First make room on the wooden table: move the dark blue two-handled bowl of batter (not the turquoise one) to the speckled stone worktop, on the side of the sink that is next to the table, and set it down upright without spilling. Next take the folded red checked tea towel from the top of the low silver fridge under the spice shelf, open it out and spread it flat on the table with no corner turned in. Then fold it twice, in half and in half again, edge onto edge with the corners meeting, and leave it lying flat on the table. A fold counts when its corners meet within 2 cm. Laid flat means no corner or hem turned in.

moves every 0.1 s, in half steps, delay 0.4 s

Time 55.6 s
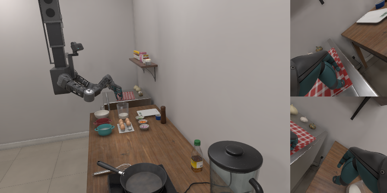C517 R416662793500600500599500516018t515524625i515569625m506544574r490540566e362634704 L410691847500600500401500487015t515474624i515432625m507457575r490459566e313663895

Lt500495500i501507500
Lt500495500i501507500
Lt500494499i501508499
Lt500494500i501509499
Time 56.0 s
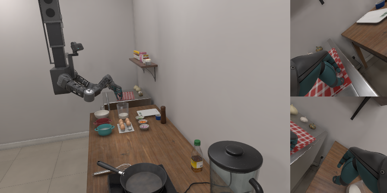C517 R416662793500600500599500516018t515524625i515569625m506544574r490540566e362634704 L410691847500600500401500487008t515469625i515437626m507457575r490459566e313663895

Lt500494500i501508499
Lt500493499i501509498
Lt501491499i501505499
Lt501488497i501511497m500500499r500500499
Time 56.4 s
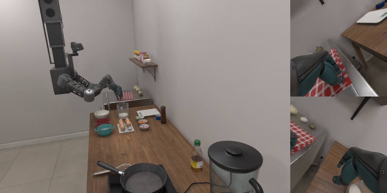C517 R416662793500600500599500516018t515524625i515569625m506544574r490540566e362634704 L410691847500600500401500487002t515466625i516442626m506457575r490459566e313663895

Lt503475490i504525489m500500497r500500497
Lt505464482i508537480
Lt505462480i508538478m500500497r500500497
Lm500500497r500500497
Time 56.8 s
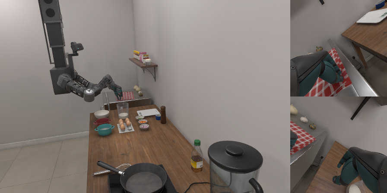C517 R416662793500600500599500516018t515524625i515569625m506544574r490540566e362634704 L410691847500600500401500487000t514463626i516445626m506457574r490459566e313663895

Lm500500497r500500497
Lm500500497r500500497
L498502500i508537477m500500497r500500497
Lm500500497
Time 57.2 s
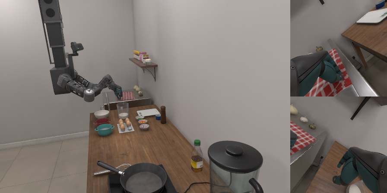C517 R416662793500600500599500516018t515524625i515569625m506544574r490540566e362634704 L411691847500600500401500487000t515461625i517448626m507457571r490459563e313663895

L498500500m500500497r500499497
Lm500500497
Lm500499498
L500500500m500499498r500499499
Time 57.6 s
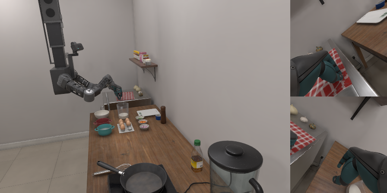C517 R416662793500600500599500516018t515524625i515569625m506544574r490540566e362634704 L410691847500600500401500487000t515461625i517448626m507456566r490459559e313663895

Lm500499499
Lr500499499
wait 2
R499502506 L502484504
R499504512 L503468510
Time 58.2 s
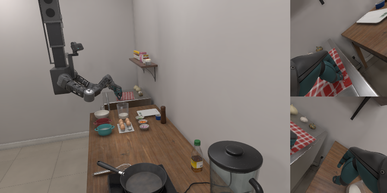C517 R416662793500600500599500516018t515524625i515569625m506544574r490540566e362634704 L410691847500600500401500487000t515461625i517448626m507455563r490457555e313663895

R498504518 L506454519500502500500
R495506524 L509454529500508500500
R494510536 L515460544500518500500
R493514548 L520468560500526500500
R492514557 L524470573498532500500
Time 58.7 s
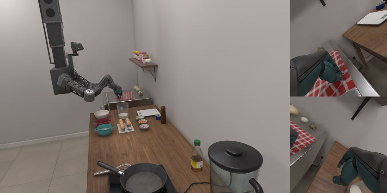C517 R416662794500600500599500516018t515524625i515569625m506544574r490540566e362634705 L411687848500600500401500487000t515461625i517448626m507455563r490457555e314662896

R489514561 L526470577498536500500
R491516561 L526472577500538500500
R491518561 L526472577500538500500
R491518563e510504553 L528472577500538500500
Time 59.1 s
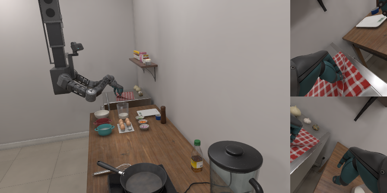C517 R414665804500600500599500516018t515524625i515569625m506544574r490540566e365637714 L414678860500600500400500504000t514461625i517448626m507455563r490457555e314657903

R488518569e510502559 L526472575498536500500
R487520583e508506573 L521476563500530498500t506463480
R484526595e505510587 L515484546500522498500
R483526597e500508589 L507492525500512500500
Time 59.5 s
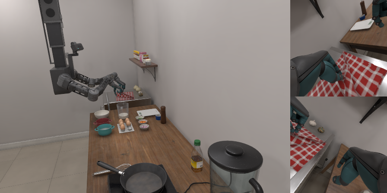C517 R412668816499600500599501516018t515524625i515569625m506544574r490540566e367639725 L420672876499600500405499531000t514461625i517449626m507455563r490457555e315649910

R487522585e497502580
R491518563
R493512542
R496506520
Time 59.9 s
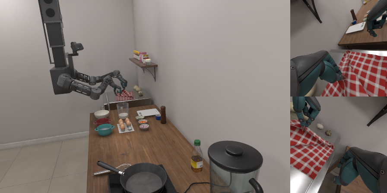C517 R409673832499600500599501516018t515524625i515569625m506544574r490540566e368640737 L423668886500600499411501545000t514460625i517449626m507455563r490457555e317645911

R499502508
hold
hold
hold
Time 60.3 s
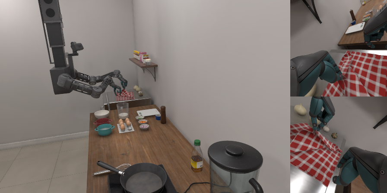C517 R407676845499600500599501516018t515524625i515569625m506544574r490540566e367640751 L423668886500600499411500546000t514460625i517449626m507455563r490457555e317644911

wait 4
R504516500500502500500
R508534503
R511552505500504500500
R513556505500506498500
R510550503
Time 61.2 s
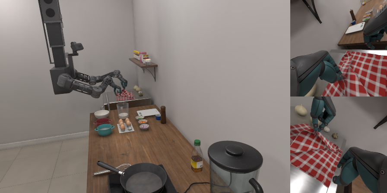C517 R407676845500600500599500516018t515524625i515569625m506544574r490540566e367641751 L423668886500600499411500546000t514460625i517449626m507455563r490457555e317644911

R504536502
R502526500
R500522500
R500514500
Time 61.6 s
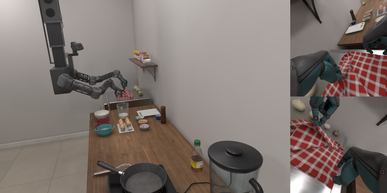C517 R410686846500600500599500513018t515524625i515569625m506544574r490540566e364644753 L423668886500600499411500546000t514460625i517449626m507455563r490457555e317644911

hold
Rt501501500
hold
hold
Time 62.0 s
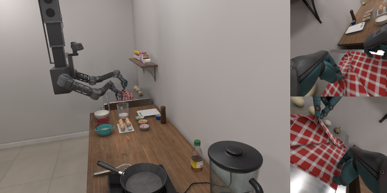C517 R410691846500600500599500513018t514524624i515569625m506544574r490540566e363646753 L423668886500600499411500546000t514460625i517449626m507455563r490457555e317644911

hold
R498502500t502501500
hold
R498500500
hold
Rt501501500
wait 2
Rt500505500i500495500
hold
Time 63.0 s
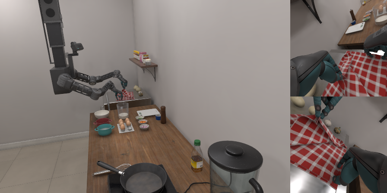C517 R410691846500600500599500513017t515525624i515569625m506544574r490540566e363646753 L423668886500600499411500546000t514460625i517449626m507455563r490457555e317644911

Rt500505500i500495500
Rt499505500i500494500
Ri500494500
Rt500505500i501494500
Rt500506500i501493500
Ri501492499
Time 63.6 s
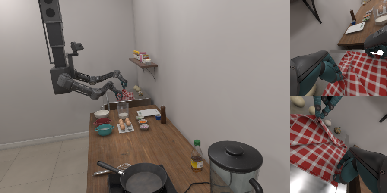C517 R410691846500600500599500513009t515530625i515564626m506544574r490540566e364646753 L423668886500600499411500546000t514460625i517449626m507455563r490457555e317644911

Rt500507499i501491499
Rt500506499i501492499
Rt500506500i501494499
Ri501493498
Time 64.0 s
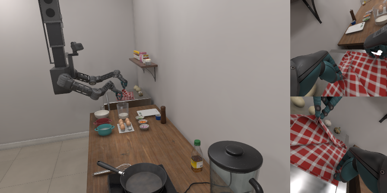C517 R410691846500600500599500513003t515533625i516560627m506544574r490540566e364646753 L423668886500600499411500546000t514460625i517449626m507455563r490457555e317644911

Rt500503499i500496499
Rt502516494i503482493m500500498r500500499
Rt504529487i506470485m500500497r500500497
Rt505538480i508462477m500500497
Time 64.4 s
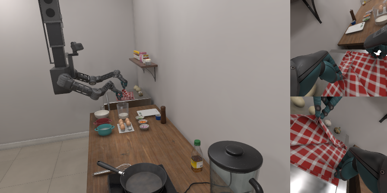C517 R410691846500600500599500513000t515538625i516553626m506544574r490540566e364646753 L423668886500600499411500546000t514460625i517449626m507455563r490457555e317644911

Rm500500497r500500497
Rm500500497r500500497
Rm500500497
Rm500500497r500500497
R500500498m500500497
Rm500500497r500501497
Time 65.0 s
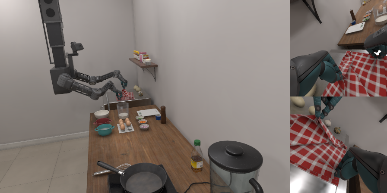C517 R410691846500600500599500513000t515538625i517552626m506544570r490540562e363646753 L423668886500600499411500546000t514460625i517449626m507455563r490457555e317644911

R502498500m500500497
Rm500500497r500501498
R500498500m500501498r500501499
Rr500501499
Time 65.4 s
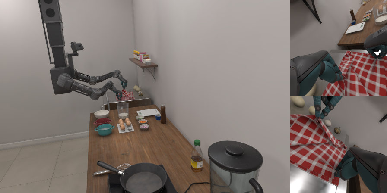C517 R410691846500600500599500513000t515539625i517552626m506544566r490540559e364646753 L423668886500600499411500546000t514460625i517449626m507455563r490457555e317644911

Rr500502499
hold
hold
R502484502
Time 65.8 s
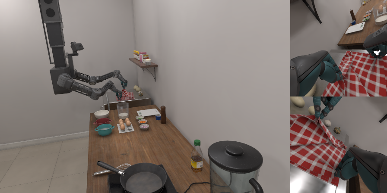C517 R410691846500600500599500513000t515539625i517552626m506545563r490542557e364646753 L423668886500600499411500546000t514460625i517449626m507455563r490457555e317644911

R505466507
R507450509
R507446511
R505450509
R505462507
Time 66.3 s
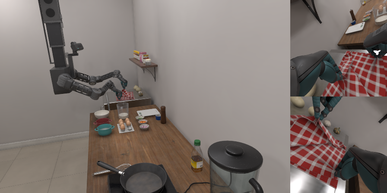C517 R411687846500600500599500513000t515539625i517552626m506545563r490544556e364644754 L423668886500600499411500546000t514460625i517449626m507455563r490457555e317644911

R504480502
Li508536478
hold
hold
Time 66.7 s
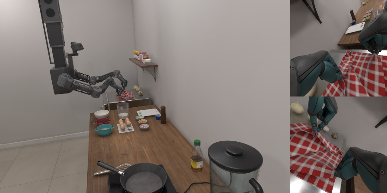C517 R412678848500600500599500513000t515539625i517552626m506545563r490544556e365641756 L423668886500600499411500546000t514460625i517449626m507455563r490457555e317644911

hold
hold
hold
hold
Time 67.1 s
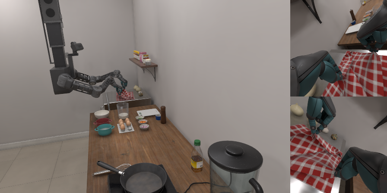C517 R412677848500600500599500513000t515539625i517552626m506545563r490544556e366640756 L423668886500600499411500546000t514460625i517449626m507455563r490457555e317644911

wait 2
R501486492500494498500 L494488501500502498500
R502470484498488496500 L488474501502504498500
R505450472499480492500e519478458 L482458502502504496500
R508436467497474490500 L476446501503506494500
R509424459498468486500 L472436503501506494500
R507420458498466486500 L468432502501508494500
R507420456498466486500 L468432502503508492500
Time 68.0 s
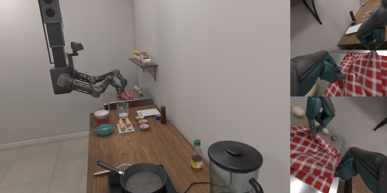C517 R412673846502600499598498518000t515539625i517552626m506545563r490544556e368639752 L421665886501600500412501547000t514460625i517449626m507455563r490457555e316644913

R509420457498466486500 L470432503503508492500
R509420457498464486500e507462436 L470432503503506494500
R509420457498464486500 L470432503501506494500i508536478
R509418457498466486500 L470432503501508494500
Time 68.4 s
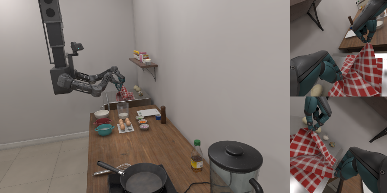C517 R414657838513599500591488540000t515539625i517552626m506545563r490544556e371633739 L415652887506600501414504552000t514460625i517449626m507455563r490457555e313641918

R507420456498466486500 L470432503503508492500
R507414454496468483500 L472424503503508490500
R509408453496470479500 L476416499503508488500e500468514
R511400455496472477500 L484408498506510485500
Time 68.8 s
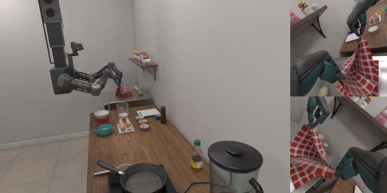C517 R416641829523597502576480561000t515539625i517552626m506545563r490544556e372626726 L409638887511599503417508556000t514460625i517449625m507455563r490457555e311637921

R515398457497476475500 L492404495508510481500
R514398459497482475500 L501400494509510477500
R514398461497486474500e493458469 L505398492509510475500
R512398461497486474500 L507396493509510475500
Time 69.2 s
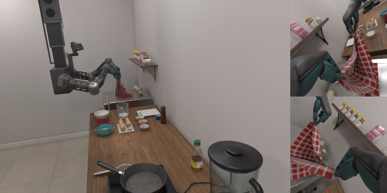C517 R418625821534594506560474576000t515539625i517552626m506545563r490544556e371621717 L404624888518598504421512560000t513460625i517449625m507455563r490457555e311633923

R514396461497486472500 L507398493509510475500
R516396462499486472500 L509396493511510475500
R518398462499488472500 L511398491511508473500
R522400464499490472500 L517398490509506473500
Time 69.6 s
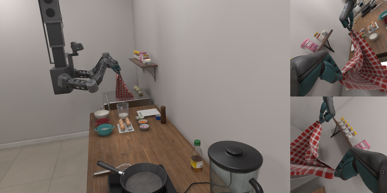C517 R421604813549587509543467584000t515539625i517552626m506545563r490544556e370613710 L404603887533594508428520566000t513460625i517449625m507455563r490457555e314626923

R528400467499490472500 L521400488507506473500
R535400470499492474500 L530400487507504471500
R539402472499494474500e500464504 L536402484507502471500
R541404472501496474500 L538404482507500471500
